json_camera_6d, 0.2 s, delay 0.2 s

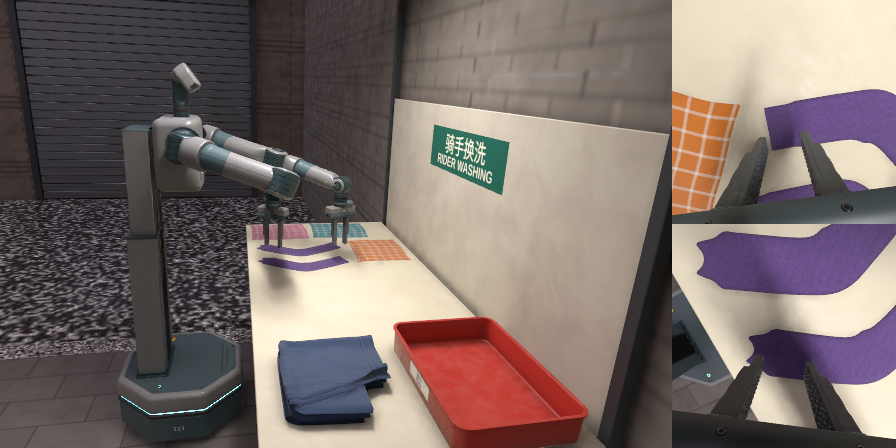R -275 85 2062, -4 96 29, 92 15 -37, 55. L 16 80 2099, -3 96 28, -83 13 -54, 45. Base. Camera 775, 4 -96 -29
{"right": {"position": [-0.275, 0.085, 2.062], "rotation": [0.393, -0.257, 0.883, 0.919, 0.146, -0.367], "gripper": 0.055}, "left": {"position": [0.016, 0.080, 2.099], "rotation": [0.555, 0.247, -0.795, -0.832, 0.129, -0.540], "gripper": 0.045}, "base": [0.000, 0.000, 0.000]}

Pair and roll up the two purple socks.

{"right": {"position": [-0.274, 0.085, 2.062], "rotation": [0.400, -0.255, 0.881, 0.916, 0.152, -0.372], "gripper": 0.055}, "left": {"position": [0.015, 0.085, 2.102], "rotation": [0.558, 0.259, -0.788, -0.829, 0.135, -0.543], "gripper": 0.045}, "base": [0.000, 0.000, 0.000]}
